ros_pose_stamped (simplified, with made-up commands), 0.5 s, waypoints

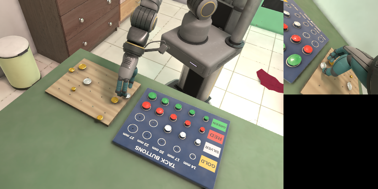R 567 123 48, 3 1 -100, 93 36 3, 30, tips 13 18 105, 20 60 105, 6 61 105. Base. Camera 863 470 553, -48 -45 -75, -74 66 7
pose: {position: {x: 0.5674, y: 0.1228, z: 0.0481}, orientation: {x: 0.567, y: 0.824, z: 0.013, w: 0.009}}
gripper: {position: 0.0295}
thumb: {thumb_x: 0.0130, thumb_y: 0.0181, thumb_z: 0.1045}
index: {index_x: 0.0198, index_y: 0.0600, index_z: 0.1048}
middle: {middle_x: 0.0058, middle_y: 0.0605, middle_z: 0.1050}
base: {forward: 0.0000, left: 0.0000, turn_left: 0.000}

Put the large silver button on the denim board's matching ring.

pose: {position: {x: 0.5676, y: 0.1227, z: 0.0262}, orientation: {x: 0.567, y: 0.824, z: 0.013, w: 0.009}}
gripper: {position: 0.0297}
thumb: {thumb_x: 0.0132, thumb_y: 0.0176, thumb_z: 0.1048}
middle: {middle_x: 0.0058, middle_y: 0.0606, middle_z: 0.1050}
base: {forward: -0.0002, left: 0.0001, turn_left: 0.000}
